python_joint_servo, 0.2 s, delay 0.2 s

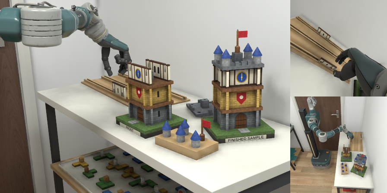R joints 84 56 -88 104 55 -66 59, 602 -203 107, 0 1 -100, 100 -5 0, 28, tips 15 25 124, 24 68 125, 7 68 126, -10 40 66, -22 39 60. Torso joints 616. Base. Camera -111 -1461 438, 53 80 -28, 83 -56 -4
arm.servo_j([1.472, 0.975, -1.539, 1.814, 0.968, -1.152, 1.022])
arm.gripper.move(0.028)
arm.move_thumb(0.015, 0.025, 0.124)
arm.move_index(0.024, 0.068, 0.125)
arm.move_middle(0.007, 0.068, 0.126)
arm.move_ring(-0.010, 0.040, 0.066)
arm.move_little(-0.022, 0.039, 0.060)
torso.move(0.616)
base.move(0.000, 0.000, 0.000)

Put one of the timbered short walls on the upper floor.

arm.servo_j([1.426, 0.888, -1.548, 1.739, 0.913, -1.128, 1.057])
arm.move_little(-0.021, 0.039, 0.060)
